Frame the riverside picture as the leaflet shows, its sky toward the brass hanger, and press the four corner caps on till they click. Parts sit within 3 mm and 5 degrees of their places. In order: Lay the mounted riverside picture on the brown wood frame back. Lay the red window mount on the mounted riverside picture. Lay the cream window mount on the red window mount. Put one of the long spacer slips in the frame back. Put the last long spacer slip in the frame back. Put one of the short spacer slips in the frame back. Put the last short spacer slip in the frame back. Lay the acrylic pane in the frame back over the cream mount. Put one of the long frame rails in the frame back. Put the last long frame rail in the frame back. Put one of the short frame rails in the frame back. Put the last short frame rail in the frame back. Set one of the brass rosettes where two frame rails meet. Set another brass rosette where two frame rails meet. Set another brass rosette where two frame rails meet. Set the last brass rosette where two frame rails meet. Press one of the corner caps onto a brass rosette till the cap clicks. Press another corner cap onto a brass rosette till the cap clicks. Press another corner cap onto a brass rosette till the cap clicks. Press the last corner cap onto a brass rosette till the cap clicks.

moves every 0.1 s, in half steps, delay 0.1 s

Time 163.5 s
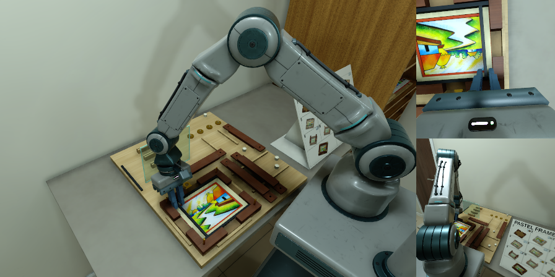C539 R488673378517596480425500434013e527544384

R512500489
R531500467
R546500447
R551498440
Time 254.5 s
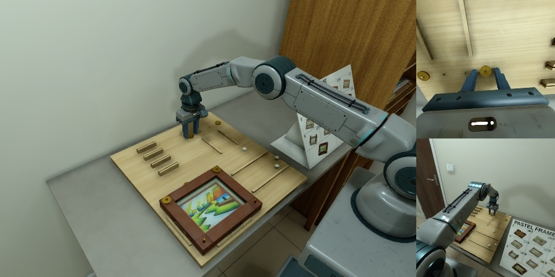C539 R492676469500600499424500435041e550580415

hold
hold
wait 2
R500500500500500500460
hold
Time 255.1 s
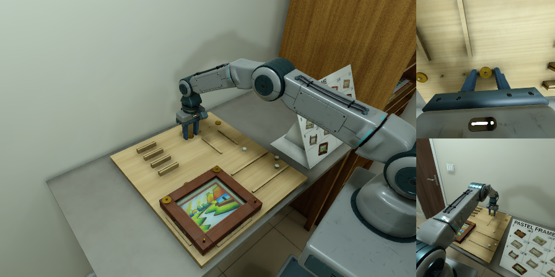C539 R492678469500600499424500435041e550582415

hold
hold
R500492500
R500482500
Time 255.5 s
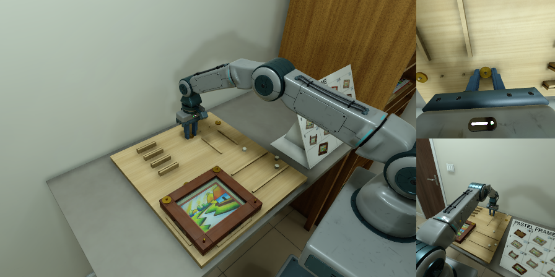C539 R492677469500600499424500435027e550581415

R502474497
R502474489
R502478482
R501482479
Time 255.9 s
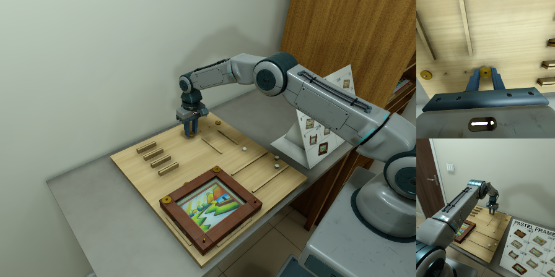C539 R493672467500600499424500435027e550576413

R502482475
R503478469
R503480462
R504486464
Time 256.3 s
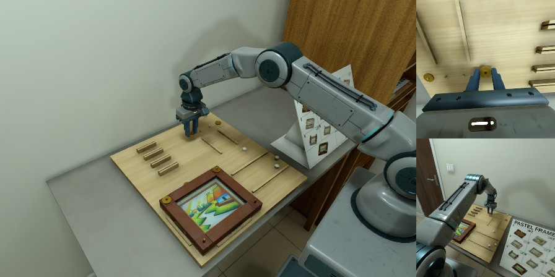C539 R493669462500600499424500435027e550570411

R505492451
R508492424
R509488394
R512486374
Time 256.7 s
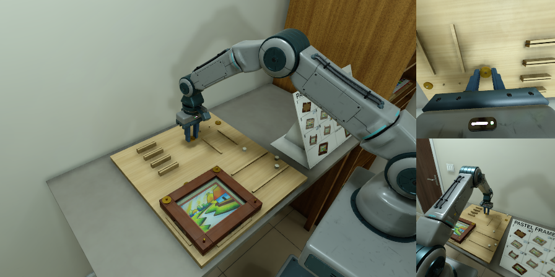C539 R494667450500600499424500435027e550560406

R514486368
R513486366
R513488366
R514488364
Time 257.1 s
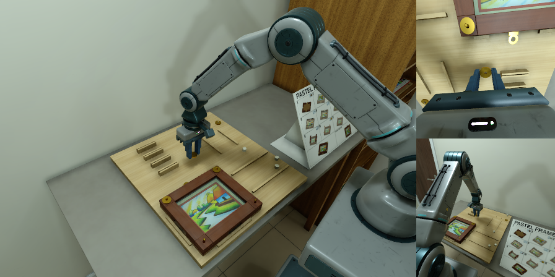C539 R497664423500600500424500435027e550545392

R514486364
R513486366
R513486366
R513486366499502497500
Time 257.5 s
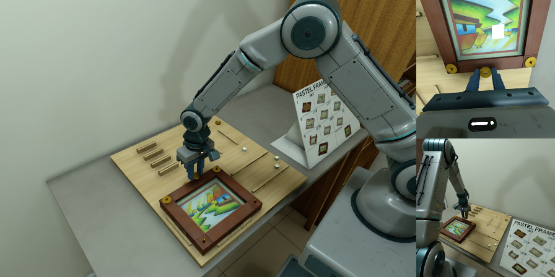C539 R500662396500600500424500435027e551536377

R513486366
R515488367
R513488380
R511490402
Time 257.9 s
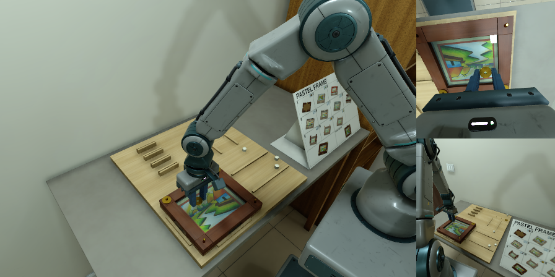C539 R503659366501600500424501435027e553528357

R507494431
R504502457
R504510464
R504520457
